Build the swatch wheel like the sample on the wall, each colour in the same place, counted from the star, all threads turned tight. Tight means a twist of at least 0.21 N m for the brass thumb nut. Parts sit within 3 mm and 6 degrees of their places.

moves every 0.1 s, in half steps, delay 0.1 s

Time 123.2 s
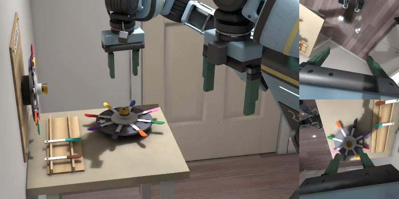C526 R484636574500600500404500471055e523602637 L539603467500600500552500415110e600575426

hold
hold
R500502500
hold
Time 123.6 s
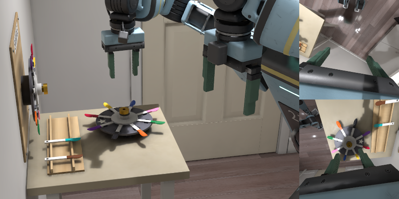C526 R484636574500600500404500471055e523602637 L539603467500600500552500415110e600575426

R500502500
hold
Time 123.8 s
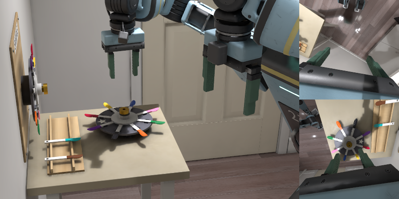C526 R484637574500600500404500471055e523602637 L539603467500600500552500415110e600575426

hold
hold
hold
hold
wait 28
done
